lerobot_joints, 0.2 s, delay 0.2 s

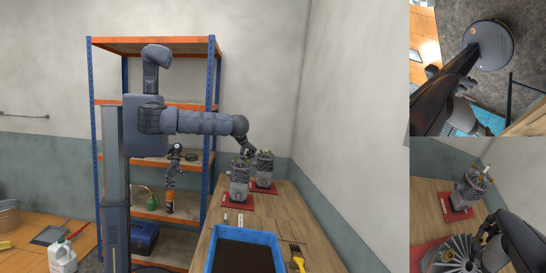R joints 88 3 -101 75 57 -59 65, 603 114 254, 0 0 -100, 94 34 0, 1, tips 18 35 106, 18 58 108, 7 44 63, -10 42 56, -22 41 51. L joints -38 14 9 136 54 -102 136, 199 150 119, 26 -88 -40, 57 -20 80, 96, tips 15 12 123, 21 -106 124, 4 -106 125, -13 -107 122, -28 -104 102. Torso joints 824. Base. Camera 116 -969 602, 20 96 -18, 98 -19 5
{"right_j1.pos": 87.8, "right_j2.pos": 2.6, "right_j3.pos": -100.6, "right_j4.pos": 75.3, "right_j5.pos": 56.7, "right_j6.pos": -59.4, "right_j7.pos": 65.1, "right_grip.pos": 1, "right_thumb_x.pos": 18.3, "right_thumb_y.pos": 35.0, "right_thumb_z.pos": 106.4, "right_index_x.pos": 18.2, "right_index_y.pos": 58.4, "right_index_z.pos": 108.3, "right_middle_x.pos": 6.7, "right_middle_y.pos": 44.4, "right_middle_z.pos": 63.4, "right_ring_x.pos": -10.3, "right_ring_y.pos": 41.8, "right_ring_z.pos": 56.1, "right_little_x.pos": -21.7, "right_little_y.pos": 41.2, "right_little_z.pos": 51.2, "left_j1.pos": -38.4, "left_j2.pos": 14.0, "left_j3.pos": 9.3, "left_j4.pos": 136.3, "left_j5.pos": 53.9, "left_j6.pos": -102.3, "left_j7.pos": 136.3, "left_grip.pos": 100, "left_thumb_x.pos": 15.1, "left_thumb_y.pos": 12.0, "left_thumb_z.pos": 123.1, "left_index_x.pos": 21.1, "left_index_y.pos": -105.7, "left_index_z.pos": 124.2, "left_middle_x.pos": 4.0, "left_middle_y.pos": -106.2, "left_middle_z.pos": 125.3, "left_ring_x.pos": -12.5, "left_ring_y.pos": -106.9, "left_ring_z.pos": 121.6, "left_little_x.pos": -28.1, "left_little_y.pos": -104.4, "left_little_z.pos": 102.2, "t1.pos": 823.9, "forward.pos": 0.0, "left.pos": 0.0, "turn_left.pos": 0.0}

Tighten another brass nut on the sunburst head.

{"right_j1.pos": 84.7, "right_j2.pos": -2.6, "right_j3.pos": -97.0, "right_j4.pos": 71.5, "right_j5.pos": 49.9, "right_j6.pos": -75.2, "right_j7.pos": 83.6, "right_grip.pos": 0, "right_thumb_x.pos": 21.1, "right_thumb_y.pos": 58.5, "right_thumb_z.pos": 90.7, "right_index_x.pos": 24.1, "right_index_y.pos": 35.3, "right_index_z.pos": 90.5, "right_middle_x.pos": 6.7, "right_middle_y.pos": 43.9, "right_middle_z.pos": 63.4, "right_ring_x.pos": -10.0, "right_ring_y.pos": 41.7, "right_ring_z.pos": 56.4, "right_little_x.pos": -21.2, "right_little_y.pos": 40.9, "right_little_z.pos": 51.8, "left_j1.pos": -38.5, "left_j2.pos": 13.9, "left_j3.pos": 9.0, "left_j4.pos": 136.1, "left_j5.pos": 53.6, "left_j6.pos": -102.0, "left_j7.pos": 136.1, "left_grip.pos": 100, "left_thumb_x.pos": 15.1, "left_thumb_y.pos": 12.0, "left_thumb_z.pos": 123.1, "left_index_x.pos": 21.1, "left_index_y.pos": -105.7, "left_index_z.pos": 124.2, "left_middle_x.pos": 4.0, "left_middle_y.pos": -106.2, "left_middle_z.pos": 125.3, "left_ring_x.pos": -12.5, "left_ring_y.pos": -106.9, "left_ring_z.pos": 121.6, "left_little_x.pos": -28.1, "left_little_y.pos": -104.4, "left_little_z.pos": 102.2, "t1.pos": 825.8, "forward.pos": 0.0, "left.pos": 0.0, "turn_left.pos": 0.0}
